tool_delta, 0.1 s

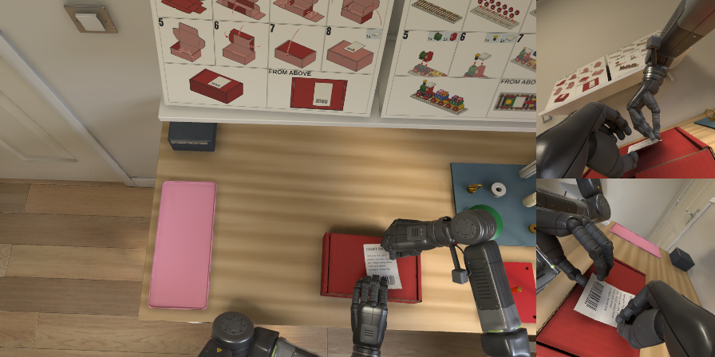R 299 1073 182, -5 99 -14, -98 -2 18, 0, tips 14 39 124, 22 48 125, 4 48 123, -12 49 120, -28 53 109. L 253 1053 102, 27 54 80, 8 81 -58, 26, tips 15 -26 124, 21 -67 125, 4 -67 125, -12 -67 122, -27 -70 109. Base. Camera 1163, -1 94 33, 100 1 0

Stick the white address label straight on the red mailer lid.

R501499504500501500500t501504499i500502500m500501502r499502502l500500500 L497508486493506511500t500500500i500500500r500501500l499500500 B500500500
